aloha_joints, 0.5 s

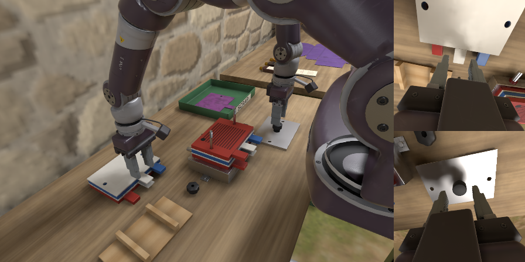R joints 16 38 24 127 1 -10 -17, 294 -257 886, -1 0 -100, 1 -100 0, 50. L joints -2 49 29 68 0 34 3, 521 170 890, -1 0 -100, 1 -100 0, 41. Torso joints 793. Base. Camera 109 478 1324, 49 -67 -56, -83 -55 -6
[-0.041, 0.851, 0.507, 1.192, 0.001, 0.600, 0.047, 0.44, 0.282, 0.665, 0.427, 2.220, 0.012, -0.166, -0.303, 0.53, 0.793, 0.000, 0.000, 0.000]

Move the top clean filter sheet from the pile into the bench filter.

[-0.041, 0.917, 0.514, 1.154, 0.000, 0.563, 0.047, 0.44, 0.282, 0.665, 0.427, 2.220, 0.012, -0.165, -0.303, 0.53, 0.793, 0.000, 0.000, 0.000]
